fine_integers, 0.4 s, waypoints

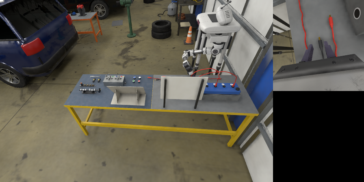R 500 -258 82, 2 58 -82, 100 -5 -1, 38. Base. Camera 2075 -694 1356, -70 -16 -69, -13 99 -10
50021,-25808,8231,-19230,-18156,-6015,3755,0,0,0

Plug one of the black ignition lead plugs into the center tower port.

50476,-24680,2363,-19223,-18251,-5963,3755,1,1,0
